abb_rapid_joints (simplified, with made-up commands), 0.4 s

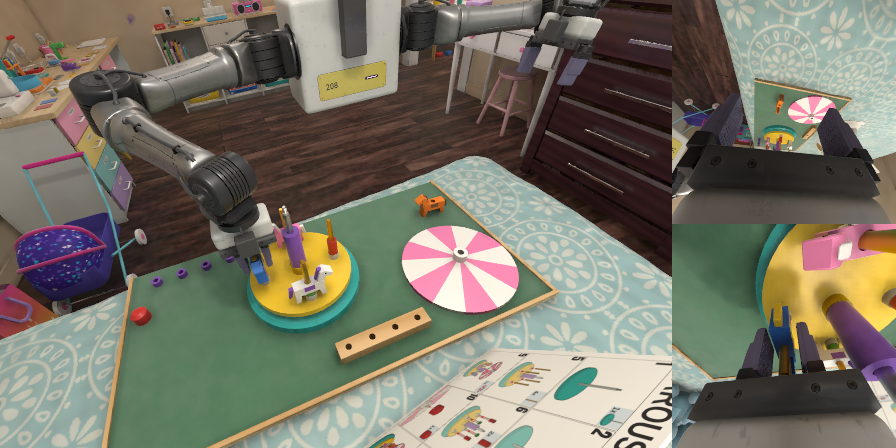R joints 99 62 -108 99 92 -79 36, 517 -391 125, 0 0 -100, 0 100 0, 31. L joints 87 70 -66 118 108 -98 -36, 419 321 290, 1 -24 -97, 100 4 0, 94. Torso joints 166. Base. Camera 926 -345 542, -70 20 -68, 36 93 -9
T_ROB_R: MoveAbsJ [98.5,62.5,-108.0,99.0,92.2,-79.0,35.5], v10, fine, tool0;
T_ROB_R: g_MoveTo 31.4;
T_ROB_L: MoveAbsJ [87.3,69.7,-65.7,118.0,108.4,-98.5,-35.6], v10, fine, tool0;
T_ROB_L: g_MoveTo 94.0;
Set_torso [166.0];
Set_base [0.0,0.0,0.0];

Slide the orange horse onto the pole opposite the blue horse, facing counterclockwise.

T_ROB_R: MoveAbsJ [101.0,62.9,-106.3,99.4,93.8,-82.7,35.1], v80, fine, tool0;
T_ROB_R: g_MoveTo 38.4;
